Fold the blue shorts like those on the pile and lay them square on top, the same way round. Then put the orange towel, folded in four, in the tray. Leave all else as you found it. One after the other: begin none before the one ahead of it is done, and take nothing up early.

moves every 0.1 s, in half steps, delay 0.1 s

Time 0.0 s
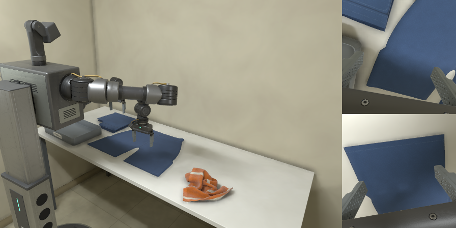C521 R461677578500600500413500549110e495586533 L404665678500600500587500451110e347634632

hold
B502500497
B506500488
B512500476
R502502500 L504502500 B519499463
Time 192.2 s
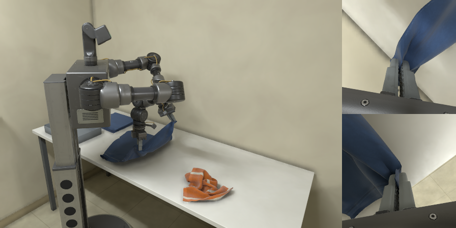C521 R457680567500600500544500410003e503584538 L509667647551582525414546522005e468571678

R521500487498508500500 L539498476500506498500 B491500520
R521500487498508500500 L541498474500508500500 B491500521
R523500485500508500500 L545498472500508500500 B490500522
R523500483500508502500 L547500472500508500500e517498475 B489500523
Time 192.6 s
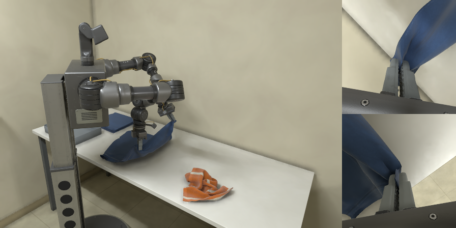C521 R457680568500600500544500410003e503583539 L508667649551582525414546521005e460572678

R525500481500508500500 L549500468500510498500 B488500524
R525498481500508500500 L551498466500510498500 B488500524
R525498481500508500500 L552498464500510500500 B488500525
R525500483500510500500 L554498464500510500500 B489500525
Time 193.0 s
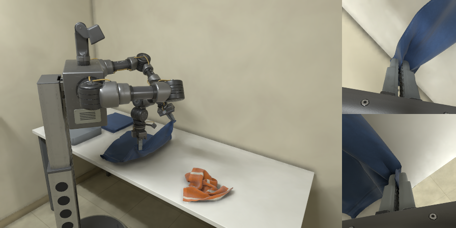C521 R457680568500600500545500411003e502582539 L507667650551582525414546521005e449573676

R527500481500510500500 L556500464500510500500 B489500526
R529500481500510500500 L558500464500510498500 B488500525
R529500479498510500500 L558498462500510498500 B488500525
R525498479498510500500 L554498462500510500500 B488500525
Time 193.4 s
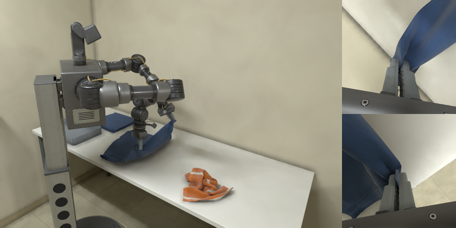C521 R458680569500600500545500411003e502582539 L508667650551582525414547521005e442574674

R525498479500510500500 L554498462500510500500e528502457 B488500525
R525500481500510500500 L556500462500510498500 B488500524
R525500481500510500500 L556498462500510498500 B489500523
R525500479500508500500 L552498464502510500500 B490500523
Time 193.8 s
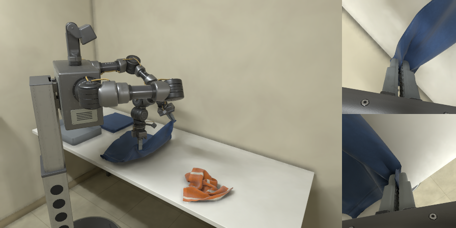C521 R457680569500600500544500410003e502582540 L508667650551582525414547520005e433576667

R523500479500508502500 L550498464502510500500 B490500522
R521500481500508502500 L550500464500510498500 B490500521
R521498481500510500500e513490473 L547500466500510498500 B490500519
R521498481500508500500 L543498468500508500500 B491500518
